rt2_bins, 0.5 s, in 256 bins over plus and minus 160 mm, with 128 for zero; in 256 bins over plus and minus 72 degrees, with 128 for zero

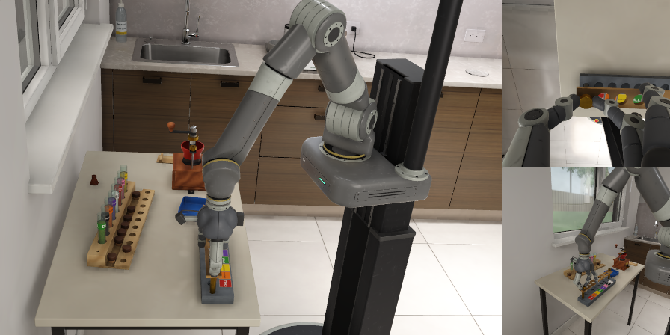R 474 153 114, 0 0 -100, -25 -97 0, 19, tips 0 -22 176, 30 98 175, 0 19 178, -30 95 176. Base. Camera 886 1380 1059, -33 -83 -45, -94 33 9

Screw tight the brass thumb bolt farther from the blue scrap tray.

0 128 128 129 128 128 116 214 128 116 132 128 128 128 128 143 133 128 128 128 128 128 128
